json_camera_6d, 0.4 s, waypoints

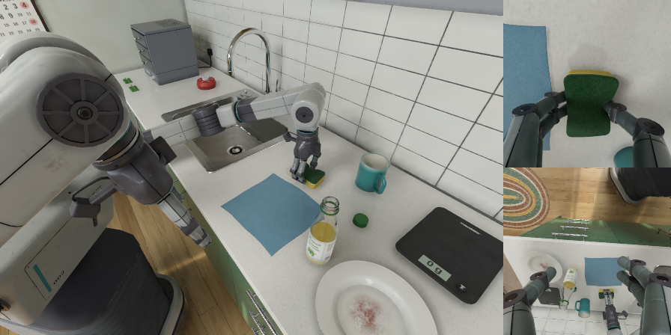R -105 77 379, 28 64 71, -64 -43 64, 89, tips 0 -54 146, 12 52 147, -12 52 147. L 179 18 793, 14 74 66, 71 -54 46, 44, tips 0 31 146, 12 -30 147, -12 -30 147. Camera 560, -4 -76 -65
{"right": {"position": [-0.105, 0.077, 0.379], "rotation": [-0.713, 0.637, -0.293, -0.643, -0.427, 0.636], "gripper": 0.089, "thumb": [0.000, -0.054, 0.146], "index": [0.012, 0.052, 0.147], "middle": [-0.012, 0.052, 0.147]}, "left": {"position": [0.179, 0.018, 0.793], "rotation": [-0.695, -0.404, 0.595, 0.706, -0.542, 0.456], "gripper": 0.044, "thumb": [0.000, 0.031, 0.146], "index": [0.012, -0.030, 0.147], "middle": [-0.012, -0.030, 0.147]}}

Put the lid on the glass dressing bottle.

{"right": {"position": [-0.061, 0.099, 0.409], "rotation": [0.005, 0.821, -0.571, -0.850, 0.304, 0.430], "gripper": 0.076, "thumb": [0.000, -0.044, 0.146], "index": [0.012, 0.043, 0.147], "middle": [-0.012, 0.043, 0.147]}, "left": {"position": [0.150, -0.006, 0.825], "rotation": [-0.694, -0.403, 0.597, 0.706, -0.543, 0.454], "gripper": 0.029, "thumb": [0.000, 0.025, 0.145], "index": [0.012, -0.025, 0.146], "middle": [-0.012, -0.026, 0.147]}}
